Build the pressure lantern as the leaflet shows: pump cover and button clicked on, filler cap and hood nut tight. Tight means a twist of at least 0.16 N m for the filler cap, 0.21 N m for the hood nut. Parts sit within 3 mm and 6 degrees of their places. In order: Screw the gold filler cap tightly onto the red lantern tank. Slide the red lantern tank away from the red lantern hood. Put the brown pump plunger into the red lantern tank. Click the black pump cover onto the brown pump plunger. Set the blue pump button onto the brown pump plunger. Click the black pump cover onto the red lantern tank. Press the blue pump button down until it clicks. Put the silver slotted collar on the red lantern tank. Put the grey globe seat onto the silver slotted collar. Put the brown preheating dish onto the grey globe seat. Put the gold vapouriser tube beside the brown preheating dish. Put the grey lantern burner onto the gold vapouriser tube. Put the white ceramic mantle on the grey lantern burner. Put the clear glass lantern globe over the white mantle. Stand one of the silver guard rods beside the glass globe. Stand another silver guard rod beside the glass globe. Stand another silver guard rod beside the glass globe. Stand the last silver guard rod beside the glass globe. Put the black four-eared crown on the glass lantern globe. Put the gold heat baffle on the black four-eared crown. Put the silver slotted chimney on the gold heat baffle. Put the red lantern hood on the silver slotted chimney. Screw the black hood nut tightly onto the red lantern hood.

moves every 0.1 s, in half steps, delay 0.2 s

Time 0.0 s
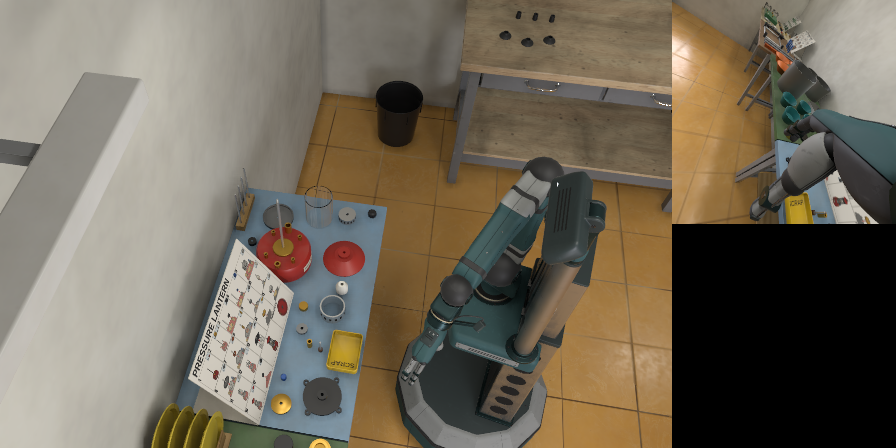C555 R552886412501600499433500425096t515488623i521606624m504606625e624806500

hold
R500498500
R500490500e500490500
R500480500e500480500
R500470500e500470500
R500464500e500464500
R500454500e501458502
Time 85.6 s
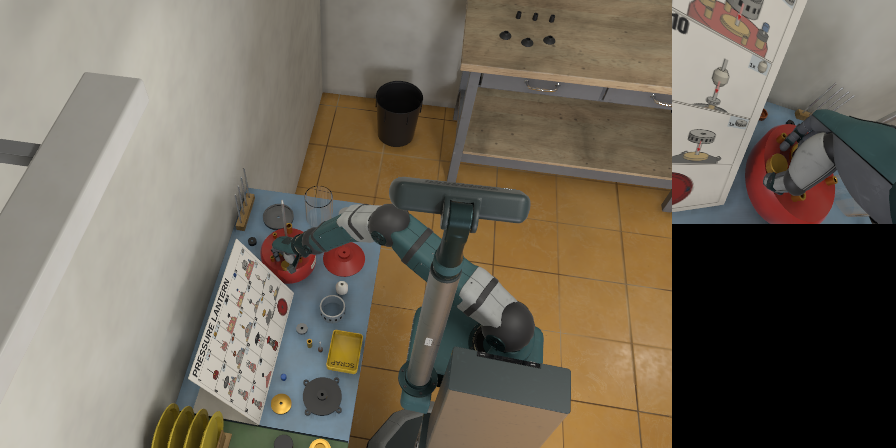C555 R457919508496600495427500568025t515519624i515575626m506544574e528799459

R500500496519470488500
R500500496519470488500
R500500496520470490500
R502500495521472492500
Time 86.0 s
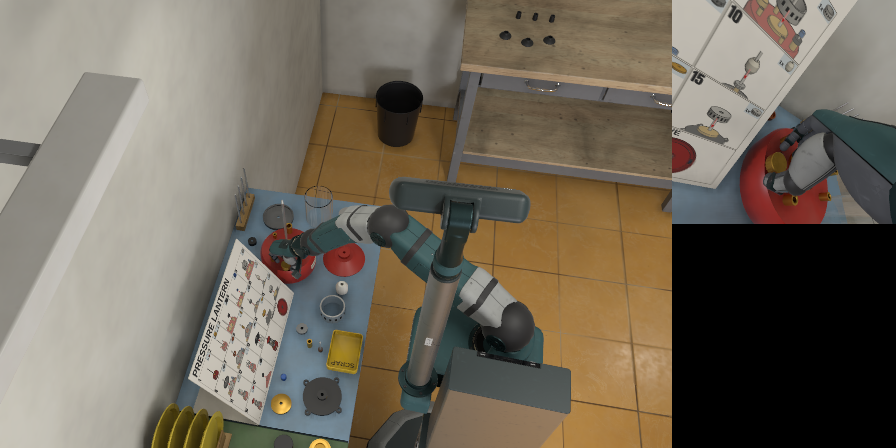C555 R458919508504600508414500551025t515519624i515575626m506544574e527799458

R502500495521472492500
R504500494521472492500
R504502494521474494500
R502502495521476497500
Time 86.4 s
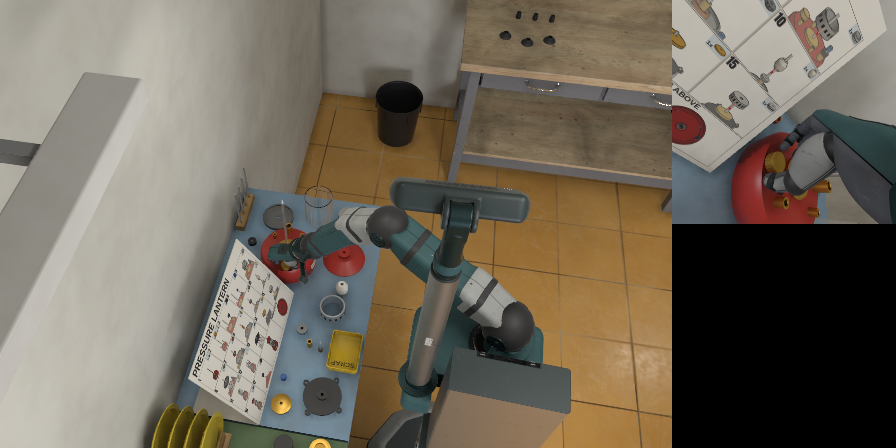C555 R458919507508597523405500532025t515519624i515575626m506544574e527798457

R502502495516482497500
R501500497510488497500
R502500499506494499500
R502500499
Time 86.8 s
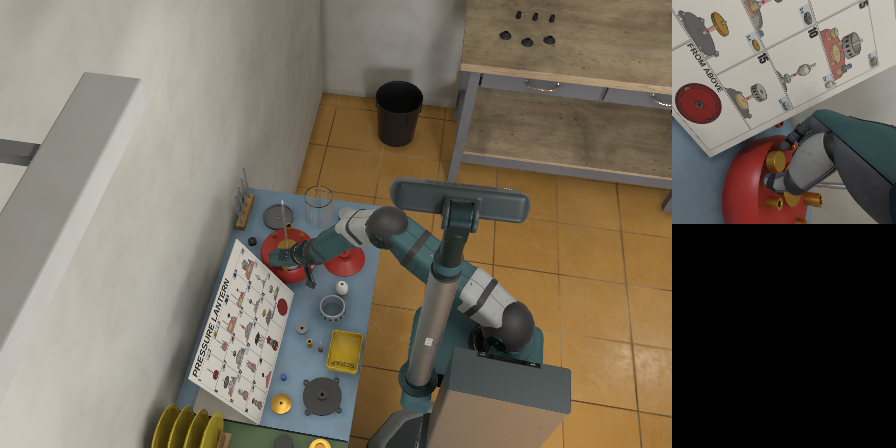C555 R458919507506592538401500516025t515519624i515575626m506544574e526798456

hold
hold
Rt500505500i500494500
hold
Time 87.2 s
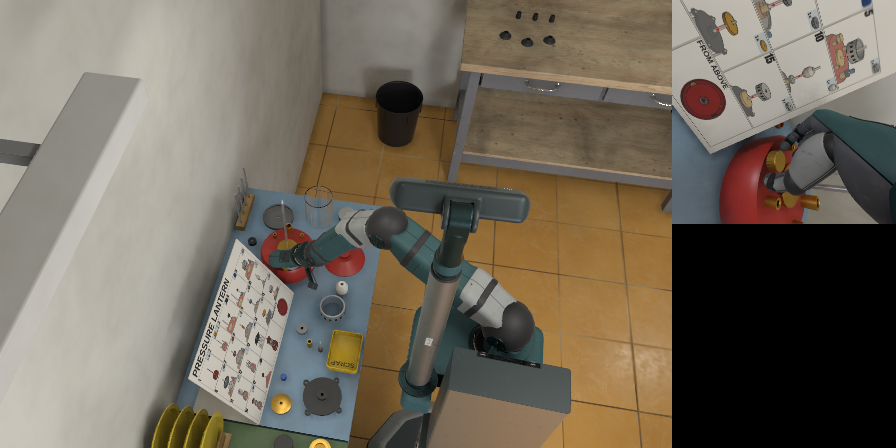C555 R458919507505591540401500513025t515519624i515575626m506544574e526798455

Ri500494500
Rt500505500i500494500
Ri500494500
Rt500505500i500499500
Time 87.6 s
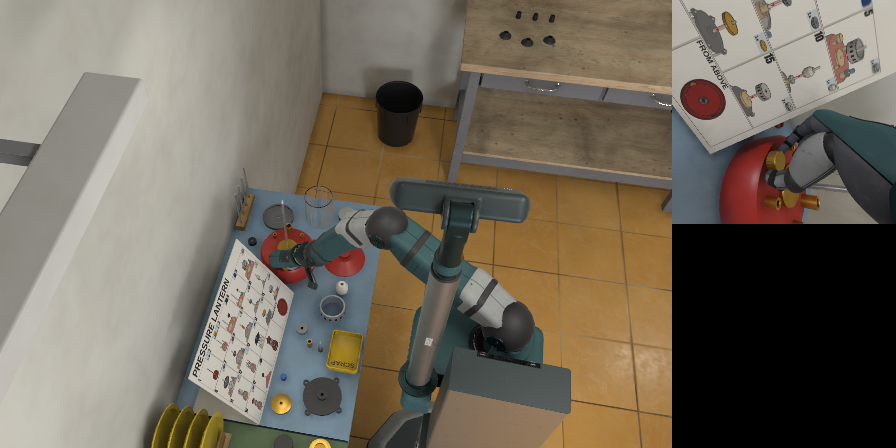C555 R458919507505591540401500513018t515524625i515569626m506544574e526798455

Rt500501500i500497499
Rt500510498i501488497m500500499
Rt502519494i503478493m500500497
Rt502526491i504472490
R501500502498502501500m500500497
R501498502496504500500t502525491i505473489m500500497
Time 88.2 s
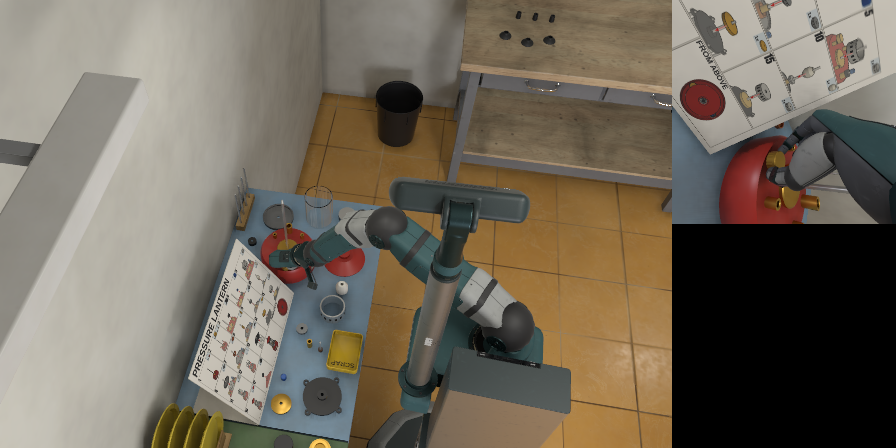C555 R458919507505591540401500513012t515528624i515565626m506544572e526798455

R502498504489510501500m500500497
R502498504484518503500m500500497
R503498505480524505500
R501498506479528506500m500500497
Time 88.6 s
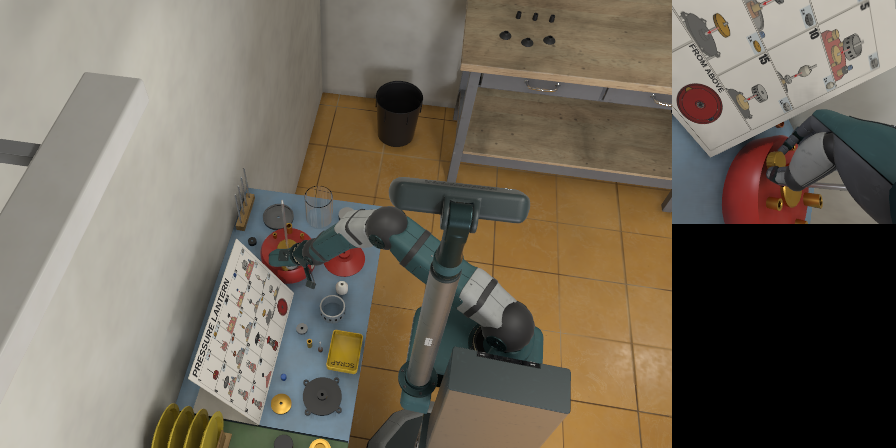C555 R458919507507593535402500518012t515528624i515565625m506544569e526798456

R504498507477530507500
R504496507478532509500
R504496507478534511500t507525491i503474490m500500497
R504496507478534511500
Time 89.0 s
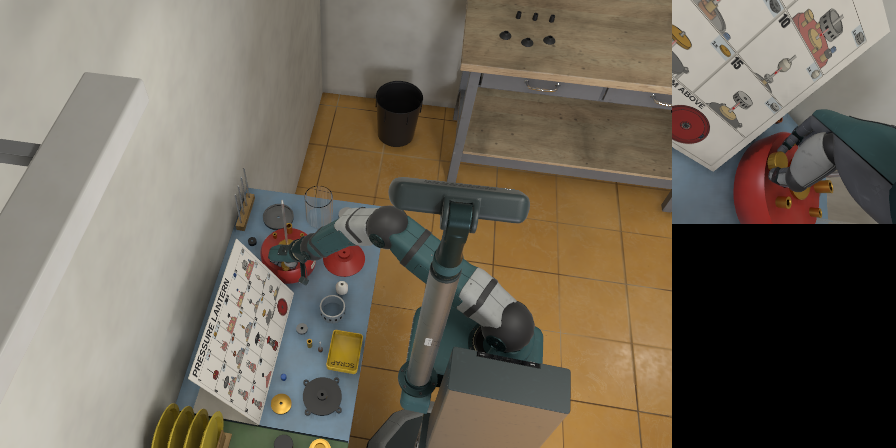C555 R458919507508598519407500536011t511528624i516565625m506544566e527798457

R506496508479532512500
R506496508484530512500t511525491m500501499
R508496507487526511500
R508496507490518507500
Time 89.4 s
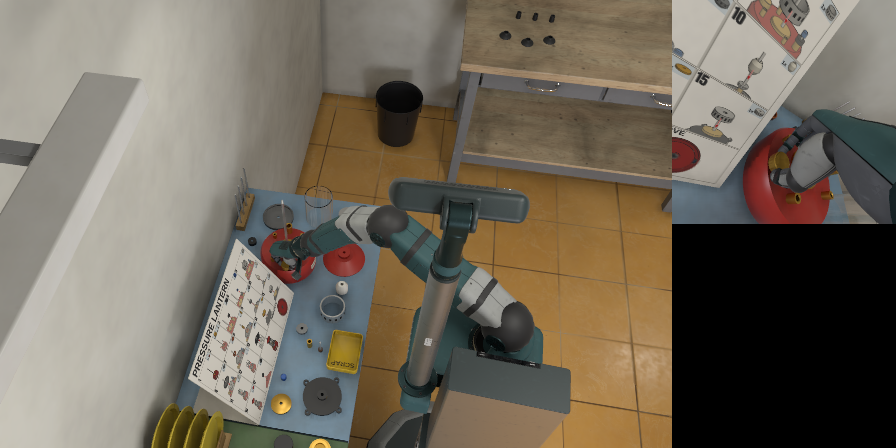C555 R458919507503600504417500556011t509528624i515564625m506544563e527799458

R507496505494512505500
hold
Rt513525491
hold
